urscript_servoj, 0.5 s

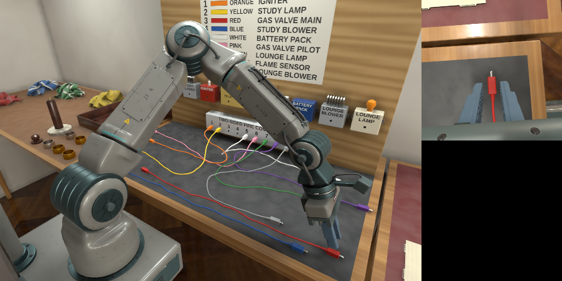R joints 1 48 -63 115 56 32 -5, 368 -420 52, 0 -38 -93, -100 -1 1, 22. Torso joints 454. Base. Camera -131 -440 528, 72 52 -46, 57 -82 -3
servoj([0.0131, 0.8339, -1.0996, 1.9994, 0.9790, 0.5596, -0.0870])
rq_move(205)
set_torso([0.454])
set_base([0.000, 0.000, 0.0000])

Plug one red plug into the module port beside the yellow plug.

servoj([0.0451, 0.8656, -1.0483, 1.9950, 1.0180, 0.5242, -0.0898])
set_base([0.000, 0.000, 0.0001])
